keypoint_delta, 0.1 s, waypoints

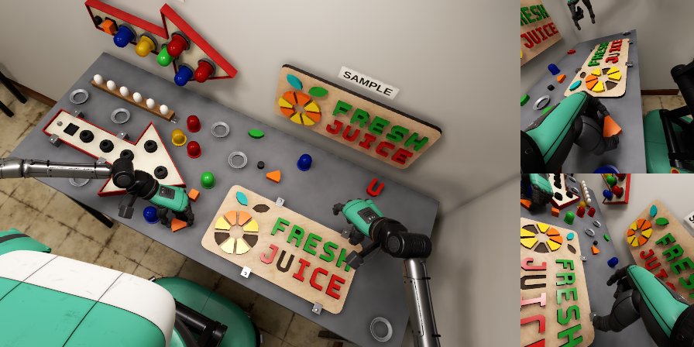R 266 817 227, 0 100 0, -41 0 91, 44, tips 15 6 125, 15 87 126, 7 43 74, -10 40 66, -21 39 60. L -167 941 260, 4 94 -34, -100 2 -6, 24, tips 15 -19 124, 15 -74 125, 6 -43 73, -10 -40 66, -22 -39 59. Base. Camera 960, 6 91 41, 100 -7 0

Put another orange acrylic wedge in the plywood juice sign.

R499500500502501495498501503t500500500i500500500m500501499r500500500l500500500 L501498500514499501482500499t501482496i502518496m500500498r500500497l501500498 B500500500
